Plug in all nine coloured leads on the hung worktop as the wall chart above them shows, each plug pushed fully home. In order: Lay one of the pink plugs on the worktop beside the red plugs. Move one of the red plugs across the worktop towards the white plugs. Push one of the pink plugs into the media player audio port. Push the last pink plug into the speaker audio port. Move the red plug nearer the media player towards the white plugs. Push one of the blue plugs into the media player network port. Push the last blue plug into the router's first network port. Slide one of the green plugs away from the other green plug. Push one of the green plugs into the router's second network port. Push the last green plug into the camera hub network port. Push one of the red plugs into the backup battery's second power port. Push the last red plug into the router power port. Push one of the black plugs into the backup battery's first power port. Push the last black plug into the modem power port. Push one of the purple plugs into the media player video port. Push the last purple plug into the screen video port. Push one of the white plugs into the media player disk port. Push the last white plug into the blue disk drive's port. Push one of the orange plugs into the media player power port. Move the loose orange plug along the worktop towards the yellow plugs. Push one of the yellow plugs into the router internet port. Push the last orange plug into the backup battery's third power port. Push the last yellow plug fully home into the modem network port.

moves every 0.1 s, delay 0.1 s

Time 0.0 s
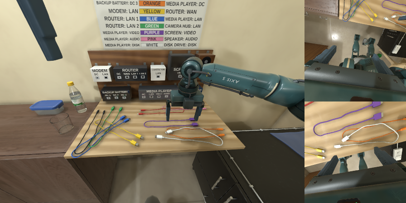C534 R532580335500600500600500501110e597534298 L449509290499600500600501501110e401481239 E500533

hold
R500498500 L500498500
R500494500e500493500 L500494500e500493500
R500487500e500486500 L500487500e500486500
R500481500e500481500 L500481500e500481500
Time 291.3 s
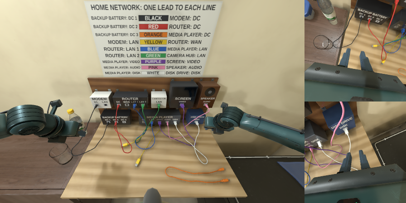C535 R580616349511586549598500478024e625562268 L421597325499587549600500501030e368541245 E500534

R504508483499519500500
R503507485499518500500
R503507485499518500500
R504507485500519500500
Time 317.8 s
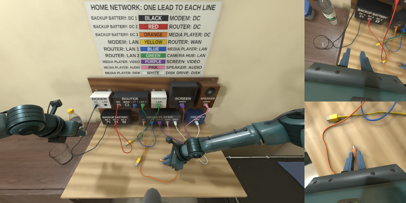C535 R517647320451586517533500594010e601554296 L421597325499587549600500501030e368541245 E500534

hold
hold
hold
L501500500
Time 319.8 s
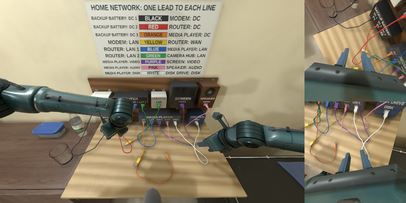C535 R561612325477586545590500544030e631541260 L458601329460587529560501580039e407533299 E500534

R538479503500519500500 L519510510501481500500
R537479502499519500500 L518511511501481500500
R536480502499518500500 L518512511500481500500
R532483502500516500500 L518512512500481500468
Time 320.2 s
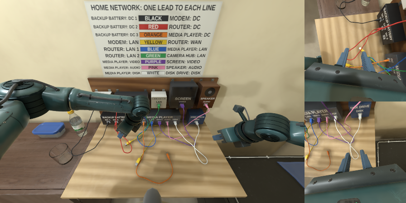C535 R577603326491587549598500517030e634542248 L466605333453587517535501594039e420538305 E500534

R524487501500512500500 L517515514500481500500
R515492501500508499500 L515519516500481500500
R508496501 L512527520500482500500
R502499501500501500500 L508535525501483500500
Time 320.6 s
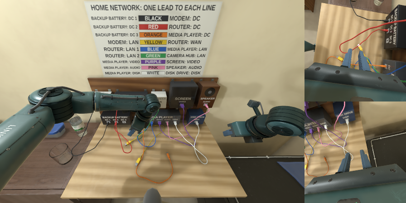C535 R586598326499586550600500502030e635543242 L473612340450586502506502600016e433545308 E500534

R500500500 L500542525501486500500e526525499
L491546523501490500500e520526497
L483545516501494499500e507525496
L480539508501499499535e498520497
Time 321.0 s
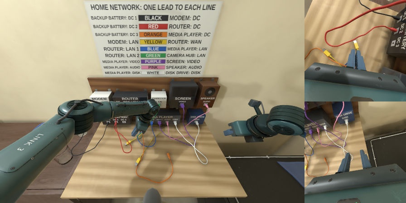C535 R586597326499587550600500501030e635543242 L472630349450586492487501599004e444556308 E500534

L482528504
L488517502
L495507501
L499502500500500500500
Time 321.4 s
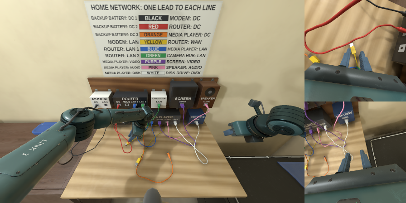C535 R586597326499587550600500502030e636543242 L465640351451587493487501599032e443562307 E500534

L500500500
hold
hold
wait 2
L498503498500501500497
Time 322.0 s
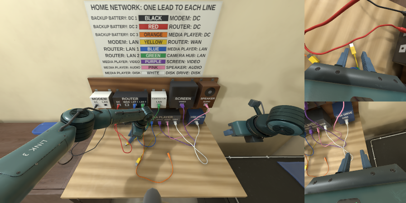C535 R586598326499587550600500502030e636543242 L465641351450587493487501599039e443563307 E500534

L496507497500502500497
L496511498
L497513499
L499513499
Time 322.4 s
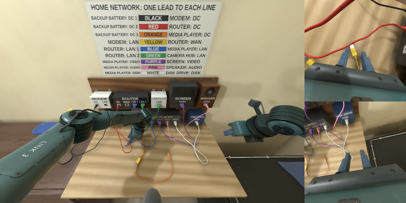C535 R586597326499587550600500502030e636543242 L464644350450587494489501599036e442564306 E500534

L500511499
L500507500
L500505501
hold
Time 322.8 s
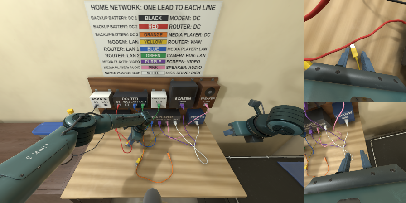C535 R586598326499587550600500502030e636543242 L464648350450587494489501599036e443567305 E500534

L501502500
L501502500500501500464
hold
hold
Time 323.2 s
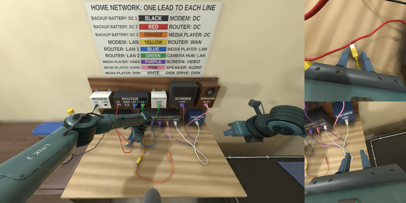C535 R586598326499586550600500502030e636543242 L464648350450586494489500599031e444567305 E500534

hold
hold
hold
hold
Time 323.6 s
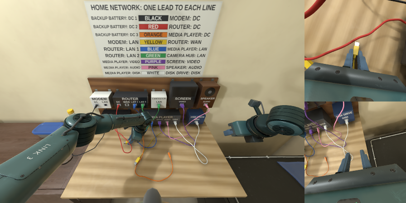C535 R586598326499587550600500502030e635543242 L464648350450586495489500599014e444567306 E500534

hold
hold
hold
hold
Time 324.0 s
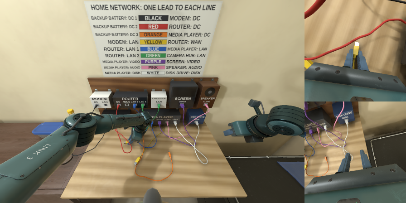C535 R586598326499587550600500502030e635543242 L464648350450586495489500599014e444567305 E500534

hold
L500497499
L502491499499503500500
L507485501500510500500
L511484502500516501500
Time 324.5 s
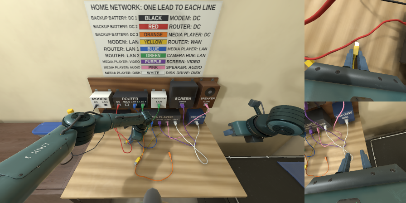C535 R586598326499587550600500502030e636543242 L465646350450586496493501600014e443566306 E500534

L512483501500518501500
L512483500500519501500e496483504
L509481499500519501500e494480504
L507479498500520501500
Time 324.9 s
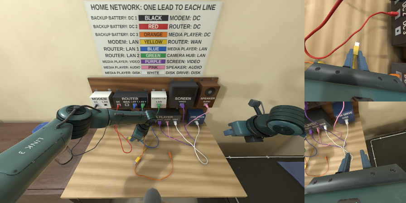C535 R586597326499587550600500502030e636543242 L470638350449586510520500598014e441560307 E500534

L504476497500520501500
L502475496500519501500
L500474495500519501500
L500474494500519501500
